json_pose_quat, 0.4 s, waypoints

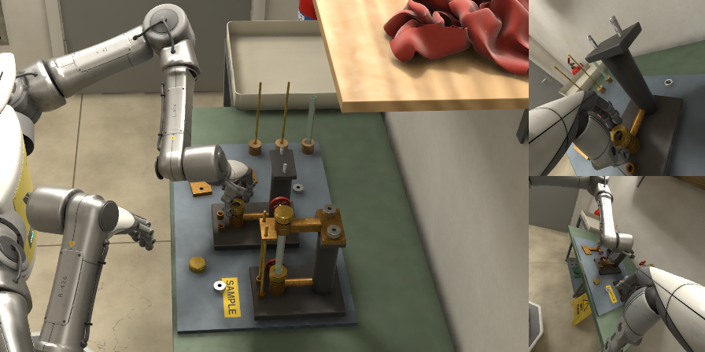R 312 -260 298, 0 0 -100, 79 61 0, 104, tips 9 -10 133, 25 112 135, 7 113 135, -11 113 131. L 584 48 98, 1 0 -100, -60 -80 0, 43, tips 14 -21 134, 26 -80 135, 6 -80 135, -11 -44 71. Base. Camera 385 -1308 1472, 14 72 -68, 99 -14 5
{"right": {"position": [0.312, -0.260, 0.298], "rotation": [0.000, -0.443, -0.897, 0.000], "gripper": 0.104, "thumb": [0.009, -0.010, 0.133], "index": [0.025, 0.112, 0.135], "middle": [0.007, 0.113, 0.135], "ring": [-0.011, 0.113, 0.131]}, "left": {"position": [0.584, 0.048, 0.098], "rotation": [0.001, -0.948, 0.318, -0.003], "gripper": 0.043, "thumb": [0.014, -0.021, 0.134], "index": [0.026, -0.080, 0.135], "middle": [0.006, -0.080, 0.135], "ring": [-0.011, -0.044, 0.071]}, "base": [0.000, 0.000, 0.000]}

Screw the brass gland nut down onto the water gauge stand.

{"right": {"position": [0.313, -0.260, 0.298]}, "left": {"rotation": [0.001, -0.948, 0.319, -0.003], "gripper": 0.028, "thumb": [0.015, -0.026, 0.134], "index": [0.026, -0.071, 0.135], "middle": [0.007, -0.072, 0.135], "ring": [-0.011, -0.044, 0.070]}}
